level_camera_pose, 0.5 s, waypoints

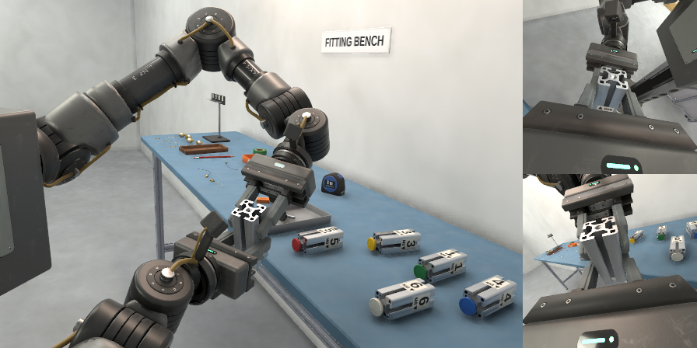R -10 278 642, 51 -1 86, 85 12 -51, 40. L -13 246 629, -48 55 -68, -85 -12 51, 40. Camera 419, 1 26 97, 100 -2 0
R497570411551499586585512449040 L497562407452555432415488551040

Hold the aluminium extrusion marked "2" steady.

R497570411551499586585512449030 L497562407452555432415487551056
